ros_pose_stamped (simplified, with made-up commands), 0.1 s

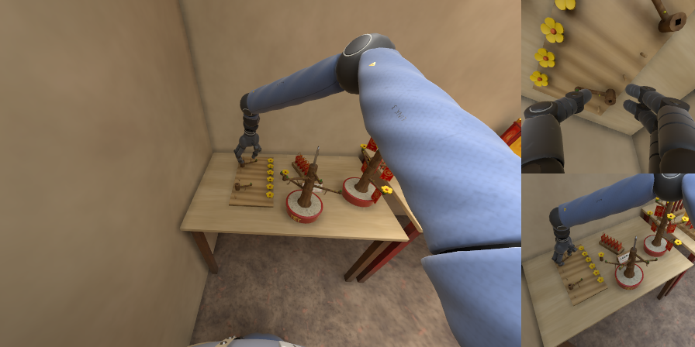R 960 123 120, 16 14 -98, -49 87 4, 56, tips 0 -40 176, 15 38 178, -15 38 178. Base. Head 3 41. Camera 142 2 720, 75 4 -66, 5 -100 0
pose: {position: {x: 0.9595, y: 0.1232, z: 0.1202}, orientation: {x: -0.251, y: 0.962, z: 0.048, w: 0.097}}
gripper: {position: 0.0555}
thumb: {thumb_x: 0.0000, thumb_y: -0.0396, thumb_z: 0.1763}
index: {index_x: 0.0152, index_y: 0.0385, index_z: 0.1777}
middle: {middle_x: -0.0152, middle_y: 0.0384, middle_z: 0.1782}
base: {forward: 0.0000, left: 0.0000, turn_left: 0.000}
head: {pan: 0.053, tilt: 0.717}

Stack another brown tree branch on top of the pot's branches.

pose: {position: {x: 1.0025, y: 0.1543, z: 0.0955}, orientation: {x: -0.393, y: 0.909, z: 0.068, w: 0.125}}
gripper: {position: 0.0553}
thumb: {thumb_x: 0.0000, thumb_y: -0.0397, thumb_z: 0.1763}
index: {index_x: 0.0152, index_y: 0.0386, index_z: 0.1777}
middle: {middle_x: -0.0152, middle_y: 0.0385, middle_z: 0.1781}
